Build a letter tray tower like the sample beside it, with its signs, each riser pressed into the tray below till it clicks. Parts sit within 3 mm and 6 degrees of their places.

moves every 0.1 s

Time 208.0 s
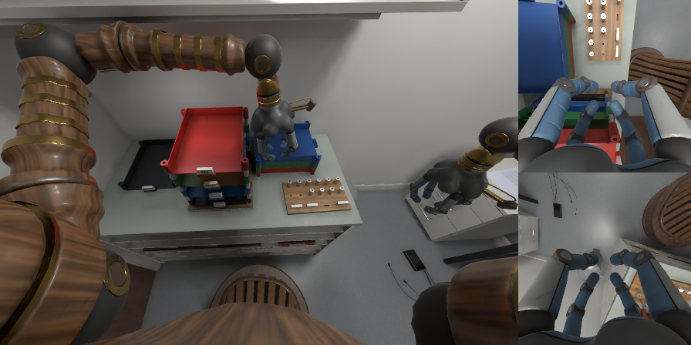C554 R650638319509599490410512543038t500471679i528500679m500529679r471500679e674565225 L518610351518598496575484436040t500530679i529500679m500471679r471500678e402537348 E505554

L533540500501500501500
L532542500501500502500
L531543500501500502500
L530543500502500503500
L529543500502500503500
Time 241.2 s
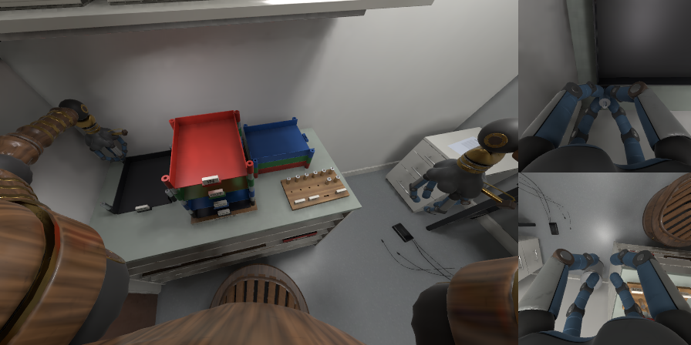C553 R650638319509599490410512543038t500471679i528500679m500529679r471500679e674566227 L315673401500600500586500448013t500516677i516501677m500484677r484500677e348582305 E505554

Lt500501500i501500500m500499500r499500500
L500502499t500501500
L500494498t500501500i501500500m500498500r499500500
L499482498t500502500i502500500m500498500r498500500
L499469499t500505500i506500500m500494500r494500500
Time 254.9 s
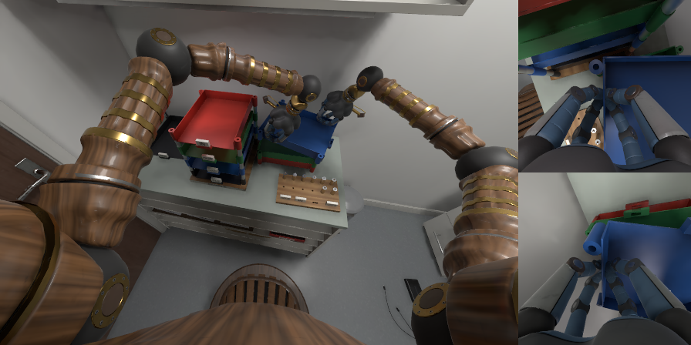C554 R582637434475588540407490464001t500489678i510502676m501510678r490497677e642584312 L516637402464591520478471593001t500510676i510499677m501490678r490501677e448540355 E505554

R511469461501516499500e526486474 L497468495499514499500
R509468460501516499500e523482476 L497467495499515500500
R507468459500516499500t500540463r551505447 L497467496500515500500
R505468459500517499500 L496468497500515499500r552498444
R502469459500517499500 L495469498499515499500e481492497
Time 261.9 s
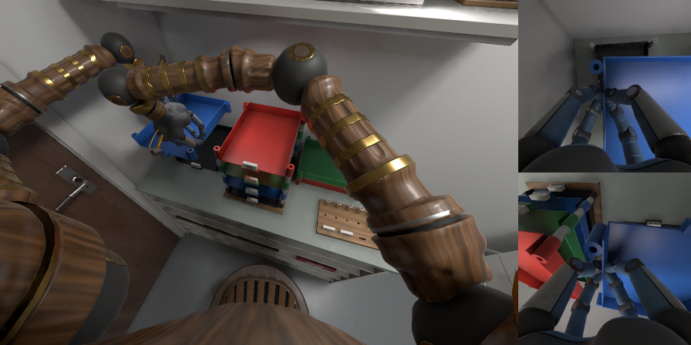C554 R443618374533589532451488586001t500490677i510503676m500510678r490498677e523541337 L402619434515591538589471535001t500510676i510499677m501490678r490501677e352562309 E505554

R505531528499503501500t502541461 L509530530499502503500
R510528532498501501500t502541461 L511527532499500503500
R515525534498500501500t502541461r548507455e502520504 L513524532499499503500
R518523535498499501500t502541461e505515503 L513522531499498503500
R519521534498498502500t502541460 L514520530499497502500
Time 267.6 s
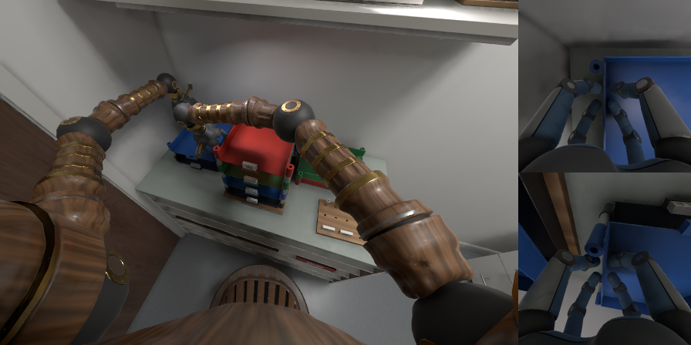C554 R450662407523592532444486581033t500473678i526499678m498526679r473501678e525571340 L404663465507593536587477543035t500527677i527502678m499473678r473499678e382582337 E505554

Rt500495501i506500501r494500500 Li507499501m500493501r493500501
Ri502500501m501502500r499500501 Lt500501501m500499501r499500501
Rm501500500
Rr501500500
Rt500500501r501499500 Lr501501500
Li499499500m501501500r501501500
Rt500501501i499501500m501499500r501499500
Rt500501500
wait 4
R503499498 L503497498
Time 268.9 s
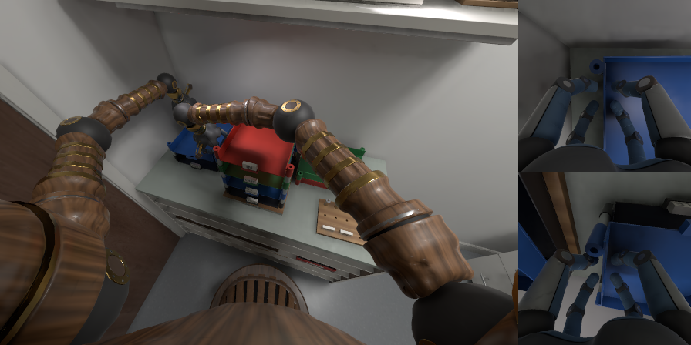C554 R450662407523592532444486581038t500471679i529500679m500529679r471500679e525571340 L404663465507593536587477543041t500530679i530500679m500470679r470500679e382582337 E505554

hold
hold
hold
R502488499 L501489498
R502476499 L502477498
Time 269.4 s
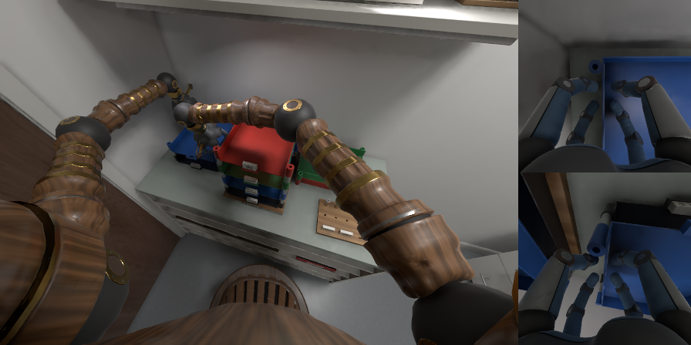C554 R450661407523592532444486581038t500471679i529500679m500529679r471500679e527570341 L405661465507593536587477543041t500530679i530500679m500470679r470500679e381581337 E505554

R502464498500500501500 L503466497500501501500
R500457496500500503500 L504460495501502501500
R499453493500501509500e520475506 L509463488504506503500
R498453488500502515500e535473508 L514471480507509505500
R499457485500502517500 L518479476509511506500
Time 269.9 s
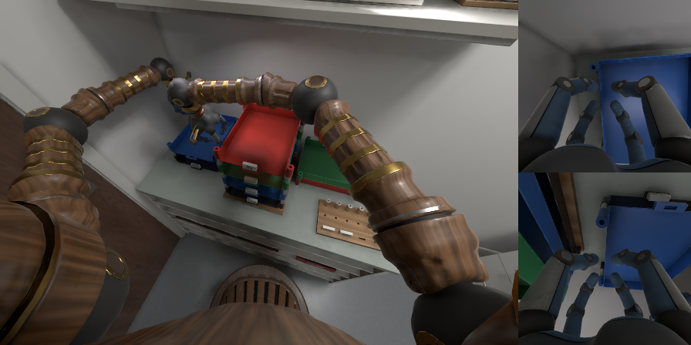C554 R449638405511594533447478582038t500471679i529500679m500529679r471500679e539557344 L408643460505591541592479534041t500530679i530500679m500470679r470500679e373572332 E505554

R499461483499501518500 L519483474509513506500
R500464483499501519500 L519486473508513507500
R502466482499501519500e545494503 L520487473507513507500
R504466481498501519500 L521487471507514508500
R506466479498501519500 L521487470507515508500
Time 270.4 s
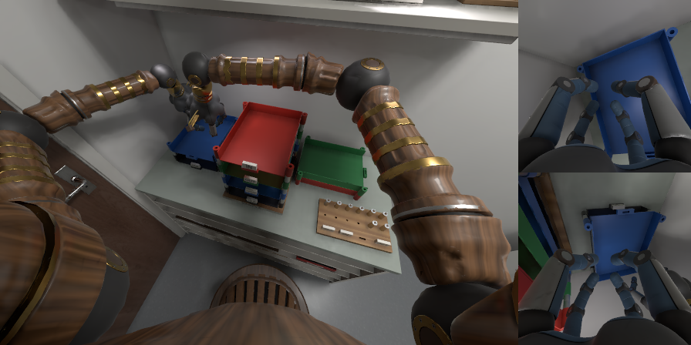C554 R448617395479593532459462583038t500471679i529500679m500529679r471500679e564551347 L419635446504584554599490507041t500530679i530500679m500470679r470500679e360566320 E505554

R509469477498501518500 L521486469506515508500
R512470476498500517500e545507496 L522486468504515508500
R516472475498500515500 L522485467503515509500
R520474474498500513500 L522483467501516508500
R526477472498499511500 L521481467499517507500
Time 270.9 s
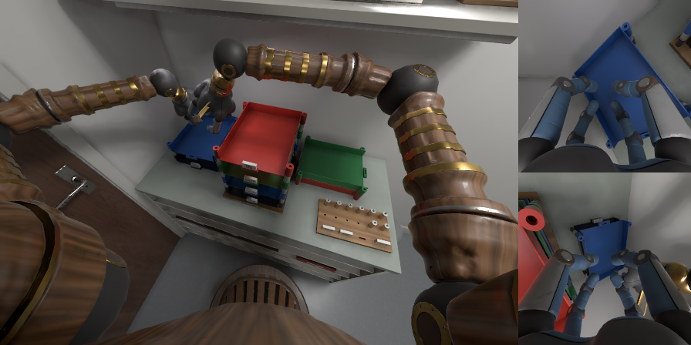C554 R454601383454583530473454585038t500471679i529500679m500529679r471500679e590554345 L430626429508580559597507478041t500530679i530500679m500470679r470500679e354558312 E505554

R531480471498499508500e544509488 L521479467497517506500
R536483470498499505500e541504486 L522477467495517505500
R539486469498498503500e543502483 L522476467494517504500
R543490470498498500500e542500481 L522476468492516503500
R546493471498498498500e538500480 L523476469491516501500
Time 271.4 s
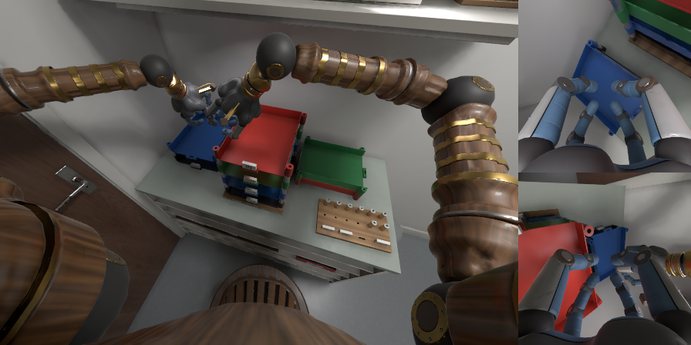C554 R474592367446580527475454585038t500471679i529500679m500529679r471500679e614555336 L442615411517586548584513447041t500530679i530500679m500470679r470500679e352544308 E505554

R547495472498497496500e538499478 L524477470491515500500e505491504
R547498472498497495500e536497477 L526477471491513499500e506496507
R547500474497497494500e534498476 L528477471490512498500
R548501475497497493500e532498475 L529477471490512497500
R549503476496497492500e531498474 L532478471490510497500
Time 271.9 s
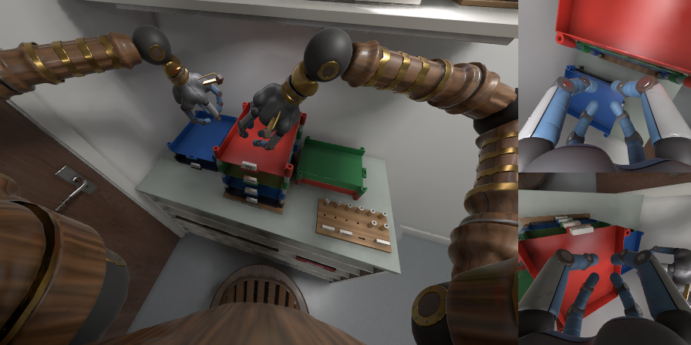C554 R500592352452585522467459585038t500471679i529500679m500529679r471500679e635553322 L457604394529592528568501426041t500530679i530500679m500470679r470500679e354540310 E505554

R549505476495497491500e529498474 L535479471490509497500
R549506477495497491500e528499473 L539480470490507497500
R548508479495497492500e525500472 L542481470491506496500
R546509480494497492500e522502474 L543483470491504497500
R545509481493496492500e520503475 L544485470492503497500
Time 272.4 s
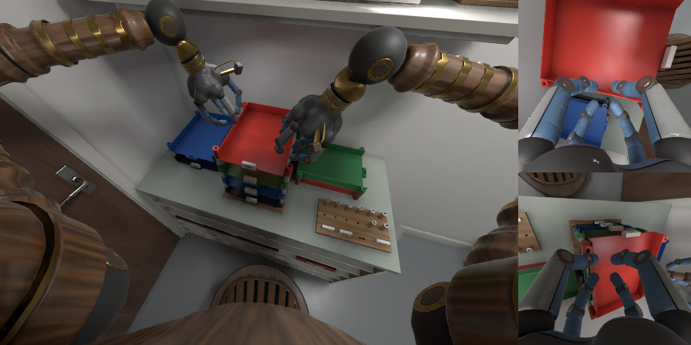C554 R527596340464592513457471586038t500471679i529500679m500529679r471500679e651553306 L478593378536593508558485420041t500530679i530500679m500470679r470500679e363536319 E505554

R544510482493496492500 L545487471493502498500
R542511483493497492500 L546489472493502498500
R542512483493497492500 L546491472493501498500
R542513484492497492500e513500477 L546494473494500499500
R541514484492497492500 L547497473495499500500e537489523
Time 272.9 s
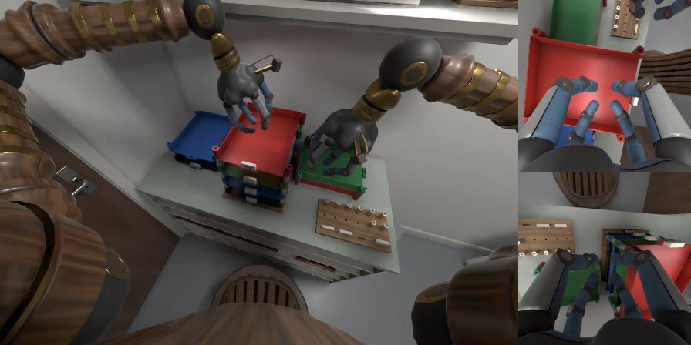C554 R551602331476597499449488585038t500471679i529500679m500529679r471500679e661556291 L503589362538592496556474421041t500530679i530500679m500470679r470500679e378531331 E505554

R541514483492497492500 L547499474495499500500e539489522
R542515483492497492500 L547503475496499501500
R543517483491497492500 L547507476496499501500
R543518482491497492500e510500476 L547512477497499502500
R543519481492497492500e509482472 L545517479498499503500e549508523
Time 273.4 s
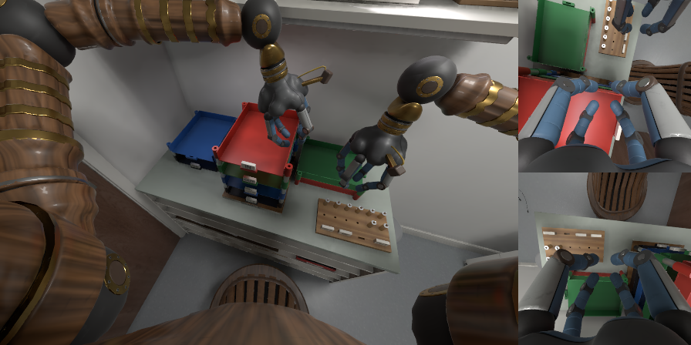C554 R575611321490598483444508583038t500471679i529500679m500529679r471500679e668557276 L530592349535593489559470425041t500530679i530500679m500470679r470500679e402525343 E505554

R544519480492497492500e508481472 L542522481499500503500e549519524
R543518479492497492500e506480473 L539528483500500503500e549517520
R543519479493497493500e504478474 L537534486501501504500e549511514
R543519478493497493500e503483475 L534537488502501505500e550509511
R541519477494497493500e501477476 L531540490503502505500
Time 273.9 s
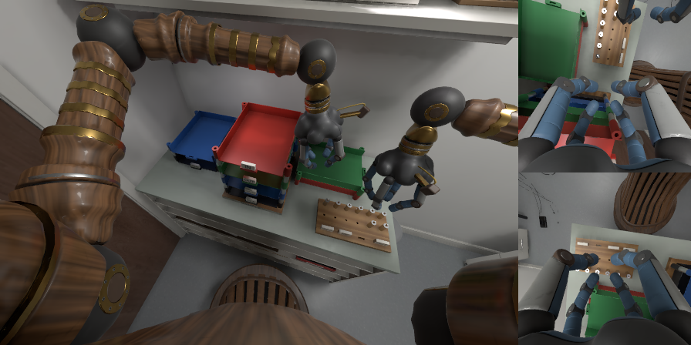C554 R601623310504595469442528576038t500471679i529500679m500529679r471500679e671547259 L552609341526596489561475425041t500530679i530500679m500470679r470500679e430532353 E505554

R540519477494497494500e500481478 L528543493503502505500
R539518477495497494500e502495478 L525546495503502505500
R537517476496497494500e503503477 L523547497504503505500
R536517475496497495500e503502475 L521547498504504505500
R535516475497496495500e499489478 L520549498504505506500
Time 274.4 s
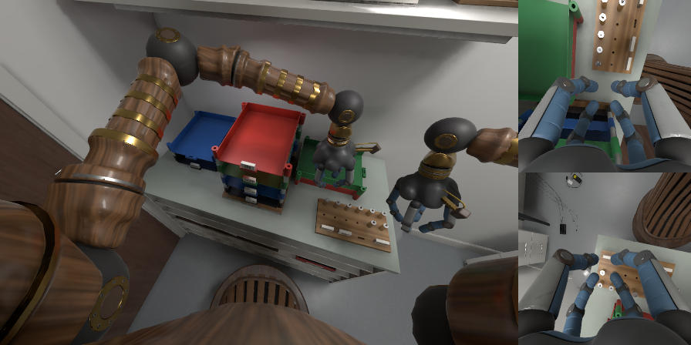C554 R623634297515591460441541570038t500471679i529500679m500529679r471500679e672542244 L567635338515599492558485420041t500530679i530500679m500470679r470500679e455542356 E505554

R534515475497496495500e496479482 L519549499504505506500
R533515475498497495500e498488478 L518549500504505505500
R532514475499497496500e499499474 L517547501504505505500
R529512475499497497500e499501474 L515543500504505505500
R522508480499498497500 L511533500503504504500
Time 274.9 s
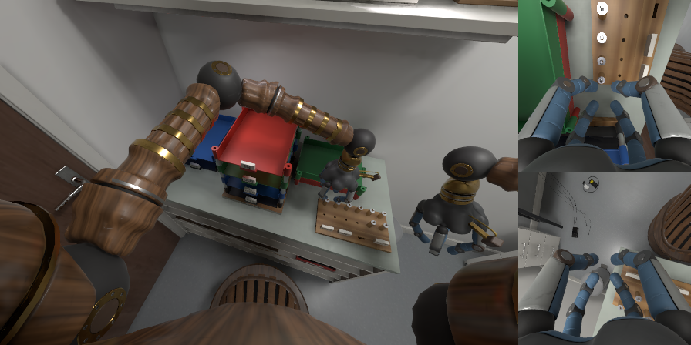C554 R642642283524587458440547564038t500471679i529500679m500529679r471500679e671537229 L577662339502600497551497414041t500530679i530500679m500470679r470500679e478556353 E505554

R513505487500498497500 L507522501502502502500
R505502494 L502510501502501501500
L499502500
hold
hold
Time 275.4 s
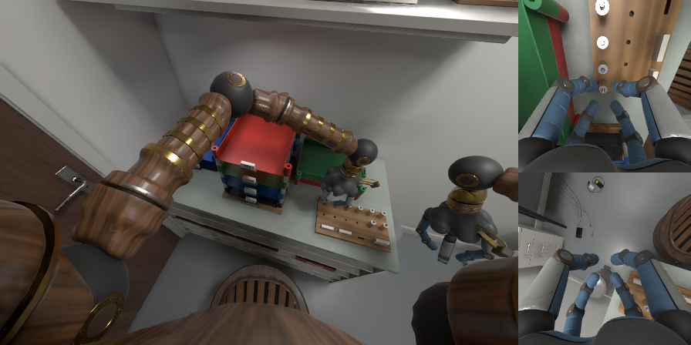C554 R646644280527587458440549563038t500471679i529500679m500529679r471500679e670537226 L579668339499600500549500413041t500530679i530500679m500470679r470500679e483559351 E505554

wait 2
R498499499 L498499499
R497499499 L497500500
hold
R498499500
hold
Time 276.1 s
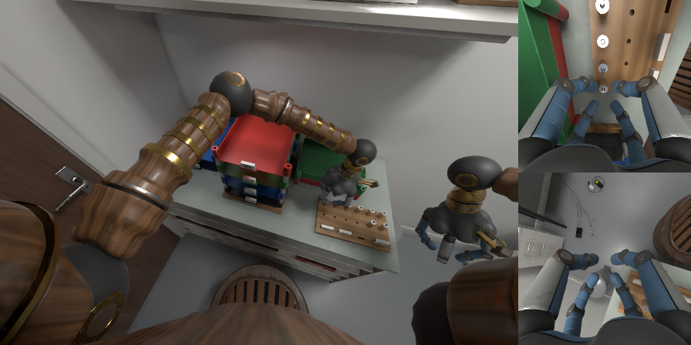C554 R646644280527587458440549563038t500471679i529500679m500529679r471500679e670537226 L579668339500600500549500413041t500530679i530500679m500470679r470500679e482559351 E505554

hold
L498504501
L497510502500500499500
L498517501
L499521500
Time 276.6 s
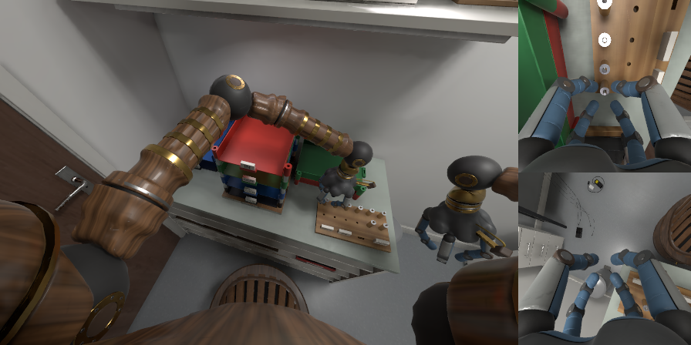C554 R646644280527587458440549563038t500471679i529500679m500529679r471500679e670537226 L578673340500600500549499413041t500530679i530500679m500470679r470500679e482562352 E505554

L499520499
L499516499
L499509499
hold
hold
Lt500498500i498500500m500503500r503500500
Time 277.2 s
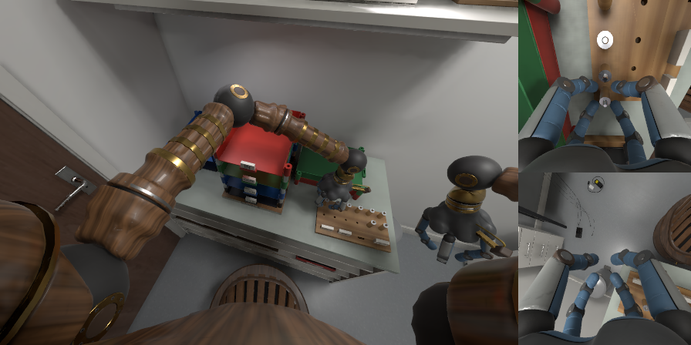C554 R646644280527587458440549563038t500471679i529500679m500529679r471500679e670537226 L578680340500600500549499413041t500530679i530500679m500470679r470500679e483567351 E505554

L499499499t500492500i492500500m500509500r509500500
Lt500489500i488500500m500512500r512500500
Lt500488500i488500500m500513500r513500500
Lt500498499i496500498m500505498r505500498
Lt500490495i485500492m500516492r516500492
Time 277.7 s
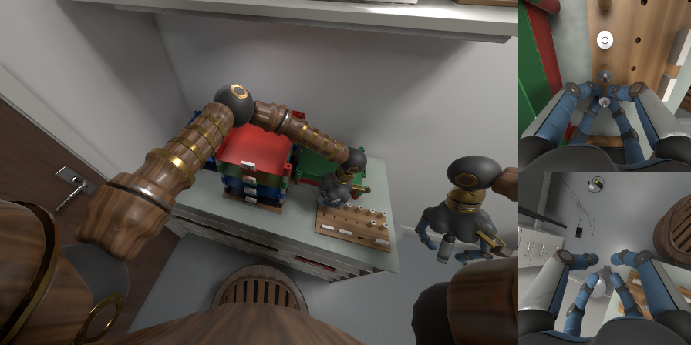C554 R646644280527587458440549563038t500471679i529500679m500529679r471500679e670537226 L578680340500600500549499413017t500519679i519500679m500482680r482500680e483567351 E505554

Lt500482489i475500484m500526483r526500483
Lt500477486i468500478m500533477r533500477
L499497499i469500479r532500478
L499488499t500479487m500531478
L499477499i470500480
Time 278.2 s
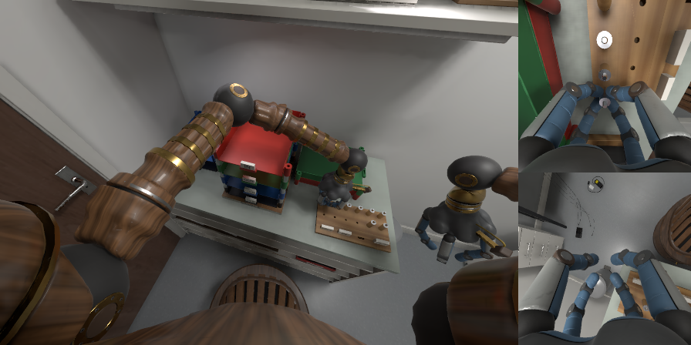C554 R646644280527587458440549563038t500471679i529500679m500529679r471500679e670537226 L578678340500600500549499413013t500517677i517500677m500484677r484500677e483565351 E505554

L499468499
L497463499t500484491i476500486m500524485r524500485
L494456501500502500500t500486492i479500487m500522486r522500486
L491451502501504499500t500484491i477500486m500524485r524500485
L485449504501505499500t500482489i474500483m500527482r527500482
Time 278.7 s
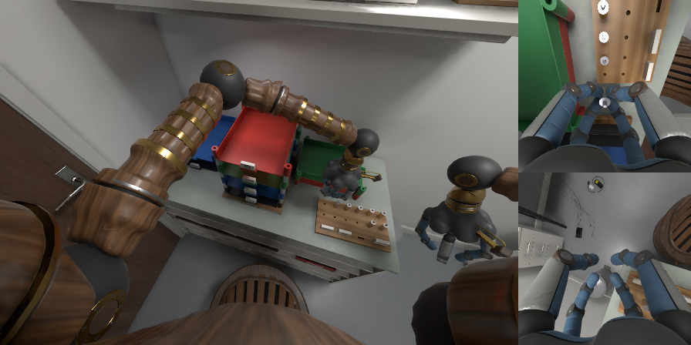C554 R646644280527587458440549563038t500471679i529500679m500529679r471500679e670537226 L576656341502600501547500412013t500517678i517500677m500484678r484500678e477552353 E505554

L480451505501506499500t500480487i471500480m500530479r530500479
L477453507502507498500t500479486i469500479m500531478r531500478
L475453508502508498500
L474454508502509498500t500479487
L473455508502509498500
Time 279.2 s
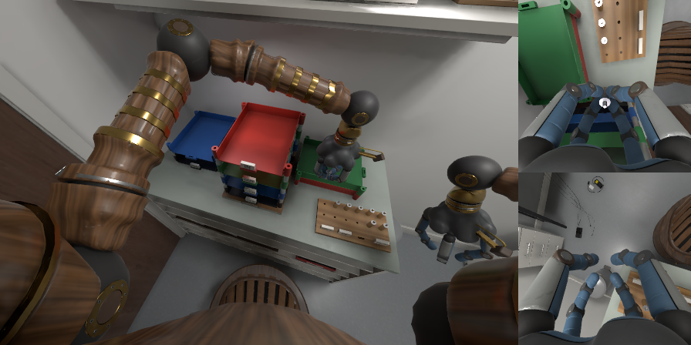C554 R646644280527587458440549563038t500471679i529500679m500529679r471500679e671537226 L564630345506600504533502406013t500517677i516500677m500484677r484500678e459535354 E505554

L472455508502508499500
L471456508502508499500e465487499
L470457509502509498500e463498501
L468458510502509498500e462495498
L466461511502508499500e463500498
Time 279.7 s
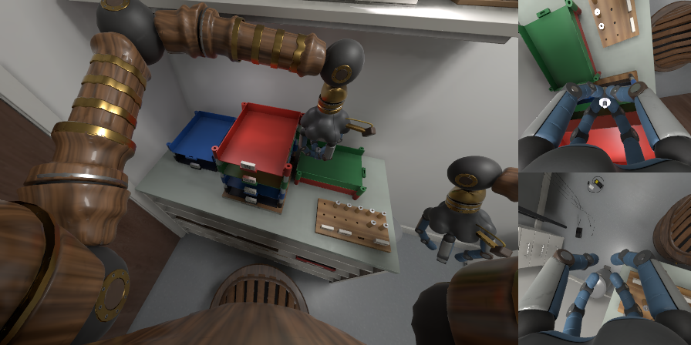C554 R646644280527587458440549563038t500471679i529500679m500529679r471500679e671537226 L549606350511599508517506402013t500517677i516500677m500484677r484500678e436527352 E505554

L464463511502508500500e463509500
L460467512502508500500
L457471513502508500500
L455477514502508500500
L453482515502507501500
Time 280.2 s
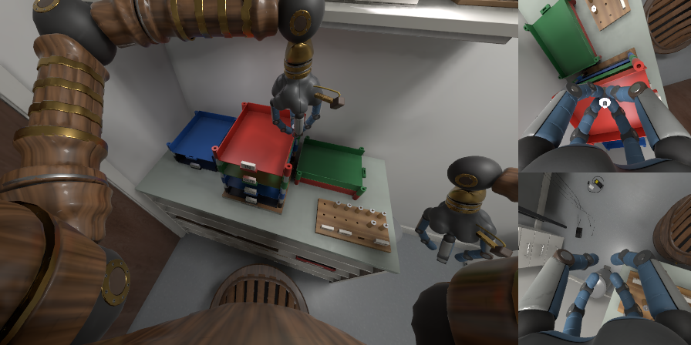C554 R646644280527587458440549563038t500471679i529500679m500529679r471500679e671537226 L527589358514598510502510401013t500517677i516500677m500484677r484500678e412527348 E505554

L451486516502507502500
L450490516502507502500
L450494516502506502500
L450497517502506502500
L449501517502506503500
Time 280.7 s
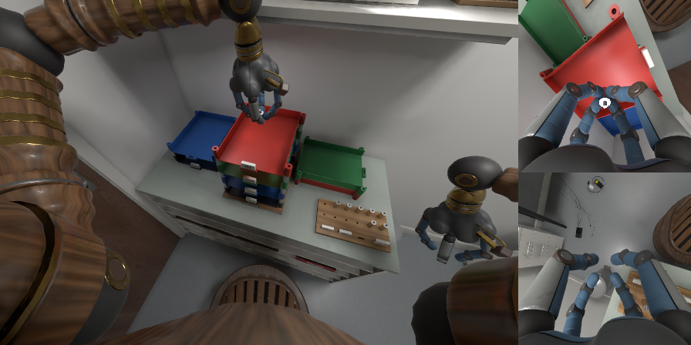C554 R647644280527587458440549563038t500471679i529500679m500529679r471500679e671537226 L500584367513598513488514402013t500517677i516500677m500484677r484500678e389530339 E505554

L450504516502505503500
L451507516501505503500
L451511516501506504500e470510481
L452515516501506504500e472505479
L454519515501505503500e475507480
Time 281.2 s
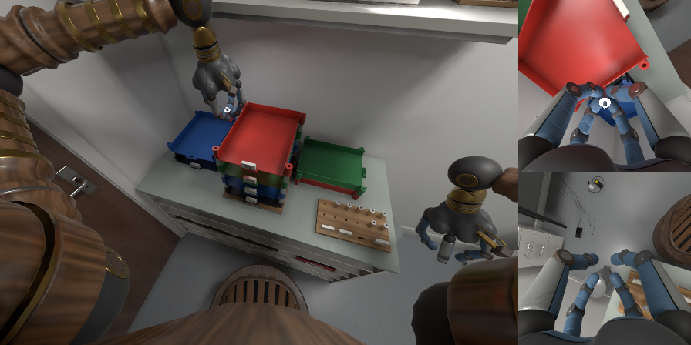C554 R647644280527587458440549563038t500471679i529500679m500529679r471500679e671537226 L473589376509599513476515404013t500517677i516500677m500484677r484500678e370536328 E505554

L456524514501505503500e478515484
L459529514501506504500
L463534514500506504500
L469538513499506504500
L475542512499507504500
